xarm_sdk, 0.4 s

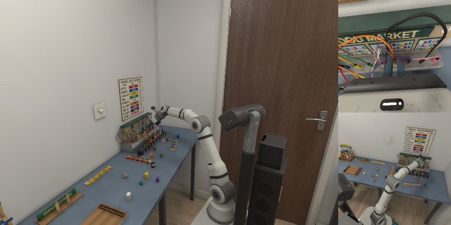R 758 -119 124, 69 19 -69, 26 -97 -1, 11. Base. Camera -205 836 622, 59 -76 -27, -79 -61 -1
arm.set_servo_cartesian([757.6, -118.8, 124.4, -179.4, -46.0, 14.6])
arm.set_gripper_position(83)
base.move(0.0, 0.0, 0.0)

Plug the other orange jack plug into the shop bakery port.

arm.set_servo_cartesian([758.0, -118.4, 120.0, -179.3, -45.9, 14.5])
arm.set_gripper_position(1)
base.move(0.2, 0.0, 0.0)
